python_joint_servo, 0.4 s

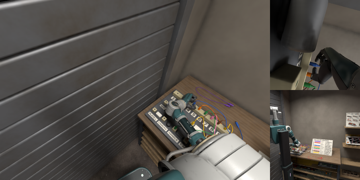R joints -13 28 6 89 -48 -76 28, 317 -576 923, -49 -77 -41, 81 -58 11, 11, tips 14 28 106, 18 63 108, 6 44 65, -10 42 57, -22 41 52. Torso joints 880. Base. Head -25 52. Camera 119 -37 1594, 56 -26 -79, -42 -91 0
arm.servo_j([-0.221, 0.490, 0.100, 1.554, -0.836, -1.335, 0.489])
arm.gripper.move(0.011)
arm.move_thumb(0.014, 0.028, 0.106)
arm.move_index(0.018, 0.063, 0.108)
arm.move_middle(0.006, 0.044, 0.065)
arm.move_ring(-0.010, 0.042, 0.057)
arm.move_little(-0.022, 0.041, 0.052)
torso.move(0.880)
base.move(0.000, 0.000, 0.000)
head.move(-0.437, 0.906)

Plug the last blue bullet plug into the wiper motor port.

arm.servo_j([-0.217, 0.510, 0.153, 1.730, -0.737, -1.449, 0.355])
arm.gripper.move(0.012)
arm.move_thumb(0.018, 0.028, 0.106)
arm.move_index(0.017, 0.066, 0.108)
arm.move_middle(0.006, 0.044, 0.073)
arm.move_ring(-0.010, 0.041, 0.063)
arm.move_little(-0.021, 0.040, 0.057)
head.move(-0.436, 0.906)
